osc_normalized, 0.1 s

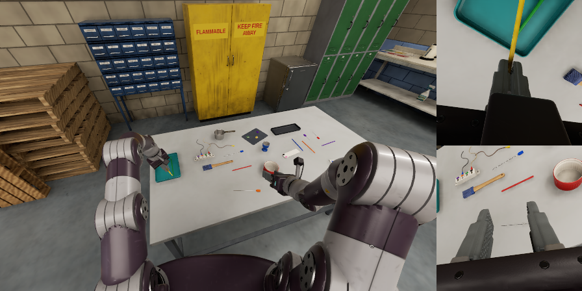R 429 -237 258, 79 22 -57, 11 -97 -21, 45. L 594 275 109, 12 -18 -98, 64 -73 21, 5. Base. Camera 26 -2 813, 73 -2 -69, -3 -100 0

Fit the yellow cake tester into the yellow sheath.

[0.000, 0.000, 0.000, 0.000, 0.000, 0.000, 0.05, 0.057, 0.058, -0.019, 0.068, -0.029, -0.084, 1.00, 0.000, 0.000, 0.000]
